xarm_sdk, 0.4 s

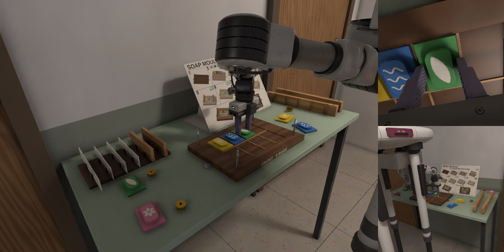R 574 57 39, 1 -1 -100, -2 -100 1, 44. Base. Camera 70 677 445, 73 -53 -44, -61 -79 -7
arm.set_servo_cartesian([573.9, 57.1, 39.5, 179.6, -0.3, -1.2])
arm.set_gripper_position(338)
base.move(0.0, 0.0, 0.0)

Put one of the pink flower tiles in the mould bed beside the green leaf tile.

arm.set_servo_cartesian([575.6, 51.2, 77.9, 179.6, -0.3, -1.7])
base.move(-0.2, 0.1, 0.0)
